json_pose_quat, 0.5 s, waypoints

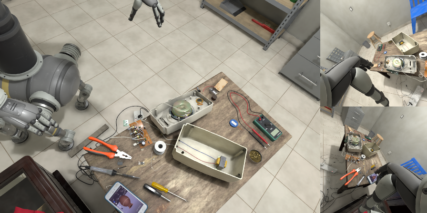R 361 -367 300, 0 0 -100, 100 0 0, 68, tips 13 -10 103, 14 89 104, 4 51 91, -10 51 95, -22 64 91. L 598 12 413, 0 0 -100, -100 0 0, 81, tips 13 10 103, 18 -89 104, 3 -90 105, -11 -90 102, -24 -88 86. Camera 669 -588 853, 4 53 -85, 98 13 12
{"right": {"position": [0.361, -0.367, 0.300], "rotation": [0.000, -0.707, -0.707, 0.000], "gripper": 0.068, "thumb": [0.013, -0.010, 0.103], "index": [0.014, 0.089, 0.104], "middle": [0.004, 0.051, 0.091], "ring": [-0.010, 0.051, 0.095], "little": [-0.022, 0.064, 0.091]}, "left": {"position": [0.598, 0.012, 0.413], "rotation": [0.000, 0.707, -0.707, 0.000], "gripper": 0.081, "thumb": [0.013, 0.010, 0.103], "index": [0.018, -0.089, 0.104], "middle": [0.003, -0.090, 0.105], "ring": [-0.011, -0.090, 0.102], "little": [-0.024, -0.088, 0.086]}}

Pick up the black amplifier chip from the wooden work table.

{"right": {"gripper": 0.060, "middle": [0.005, 0.036, 0.063], "ring": [-0.009, 0.033, 0.056], "little": [-0.017, 0.033, 0.050]}}
